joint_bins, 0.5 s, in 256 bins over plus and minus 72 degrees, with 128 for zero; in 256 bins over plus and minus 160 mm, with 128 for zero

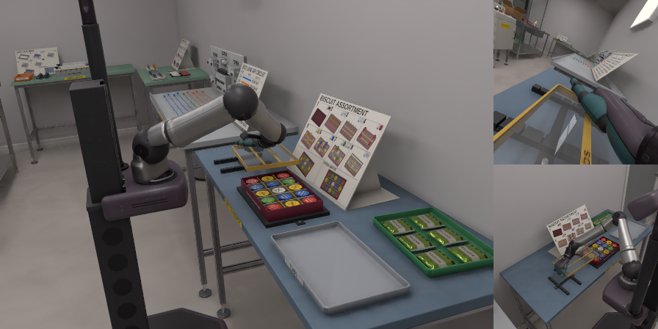R joints 39 66 62 103 9 41 -89, 439 221 871, -22 37 -90, 4 93 37, 0, tips 64 97 78, 23 48 61, 5 46 57, -12 43 52, -30 47 59. Torso joints 631. Base. Camera -27 -1428 1460, 25 91 -34, 95 -29 -7

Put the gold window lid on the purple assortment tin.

128 128 128 128 128 128 128 0 128 128 128 128 128 128 128 128 128 128 128 128 128 128 127 128 128 22 128
